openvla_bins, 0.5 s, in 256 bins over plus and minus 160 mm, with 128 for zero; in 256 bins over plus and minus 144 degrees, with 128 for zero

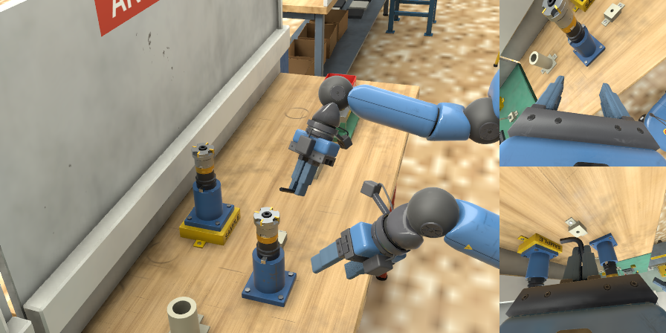R 106 49 1274, -36 93 11, 71 35 -61, 8. L 150 176 1018, -55 48 68, 83 23 51, 68. Camera 849, -5 -84 -53

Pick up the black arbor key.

93 119 54 91 158 138 0 128 128 128 128 128 128 184
